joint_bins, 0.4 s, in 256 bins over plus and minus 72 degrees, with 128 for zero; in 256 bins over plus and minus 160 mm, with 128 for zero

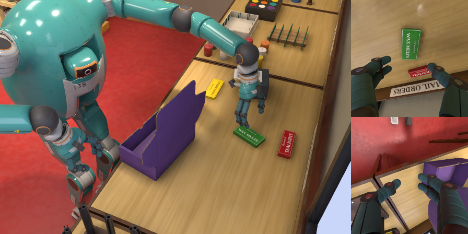R joints 86 95 -77 124 106 -56 -48, 405 -252 123, 11 36 -93, -5 93 36, 36, tips 0 -27 145, 12 26 147, -12 25 146. L joints 96 36 -67 38 81 -77 -80, 713 217 106, 24 -3 -97, 19 98 2, 77, tips 0 48 145, 12 -46 147, -12 -47 146. Torso joints 459. Base. Camera 1012 -659 933, -43 59 -68, 82 58 -1

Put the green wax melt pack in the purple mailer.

128 128 128 128 128 128 128 73 128 128 128 128 128 128 128 128 128 127 125 128 124 127 130 126 156 128 128 128 128 128 128 128 128 128 128 128 128 128
